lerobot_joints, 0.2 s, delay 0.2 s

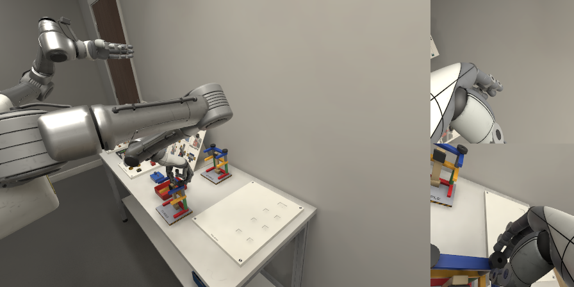R joints 82 37 -108 127 51 -97 159, 525 -106 171, 0 0 -100, 72 -69 0, 25, tips 15 29 134, 26 71 136, 7 70 135, -11 46 61. L joints 72 65 -20 131 -133 85 -32, 582 134 694, 66 -75 -11, -74 -67 12, 104, tips 9 10 133, 25 -112 135, 7 -113 135, -11 -113 131. Torso joints 896. Base. Camera 8 -705 684, 72 55 -42, 57 -81 -9
{"right_j1.pos": 82.3, "right_j2.pos": 37.4, "right_j3.pos": -107.7, "right_j4.pos": 127.1, "right_j5.pos": 50.6, "right_j6.pos": -97.0, "right_j7.pos": 158.5, "right_grip.pos": 24, "right_thumb_x.pos": 15.1, "right_thumb_y.pos": 29.5, "right_thumb_z.pos": 134.4, "right_index_x.pos": 25.8, "right_index_y.pos": 71.1, "right_index_z.pos": 136.0, "right_middle_x.pos": 6.8, "right_middle_y.pos": 69.9, "right_middle_z.pos": 135.1, "right_ring_x.pos": -10.6, "right_ring_y.pos": 46.4, "right_ring_z.pos": 60.5, "left_j1.pos": 71.5, "left_j2.pos": 65.3, "left_j3.pos": -19.6, "left_j4.pos": 130.5, "left_j5.pos": -132.6, "left_j6.pos": 85.4, "left_j7.pos": -31.7, "left_grip.pos": 100, "left_thumb_x.pos": 8.8, "left_thumb_y.pos": 9.9, "left_thumb_z.pos": 133.1, "left_index_x.pos": 24.9, "left_index_y.pos": -112.5, "left_index_z.pos": 134.8, "left_middle_x.pos": 6.5, "left_middle_y.pos": -112.5, "left_middle_z.pos": 135.3, "left_ring_x.pos": -11.4, "left_ring_y.pos": -113.3, "left_ring_z.pos": 131.3, "t1.pos": 895.9, "forward.pos": 0.0, "left.pos": 0.0, "turn_left.pos": 0.0}

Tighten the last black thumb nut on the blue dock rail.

{"right_j1.pos": 84.5, "right_j2.pos": 48.0, "right_j3.pos": -120.6, "right_j4.pos": 131.2, "right_j5.pos": 19.2, "right_j6.pos": -70.7, "right_j7.pos": 127.1, "right_grip.pos": 37, "right_thumb_x.pos": 14.0, "right_thumb_y.pos": 23.1, "right_thumb_z.pos": 134.5, "right_index_x.pos": 25.8, "right_index_y.pos": 78.3, "right_index_z.pos": 136.0, "right_middle_x.pos": 6.8, "right_middle_y.pos": 77.7, "right_middle_z.pos": 135.2, "right_ring_x.pos": -10.6, "right_ring_y.pos": 45.4, "right_ring_z.pos": 66.5, "left_j1.pos": 71.5, "left_j2.pos": 65.2, "left_j3.pos": -19.6, "left_j4.pos": 130.7, "left_j5.pos": -132.7, "left_j6.pos": 85.5, "left_j7.pos": -31.7, "left_grip.pos": 100, "left_thumb_x.pos": 8.8, "left_thumb_y.pos": 9.9, "left_thumb_z.pos": 133.1, "left_index_x.pos": 24.9, "left_index_y.pos": -112.5, "left_index_z.pos": 134.8, "left_middle_x.pos": 6.5, "left_middle_y.pos": -112.5, "left_middle_z.pos": 135.3, "left_ring_x.pos": -11.4, "left_ring_y.pos": -113.3, "left_ring_z.pos": 131.3, "t1.pos": 896.7, "forward.pos": 0.0, "left.pos": 0.1, "turn_left.pos": 0.0}
